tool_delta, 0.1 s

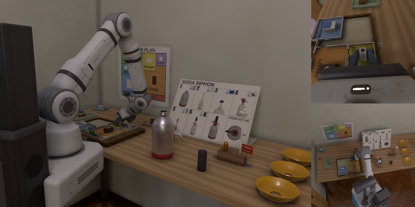R -194 382 1280, -62 64 45, 59 1 81, 28. Base. Camera 422, 0 21 98, 100 -2 0

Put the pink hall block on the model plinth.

R505500496500500500506 B500500500
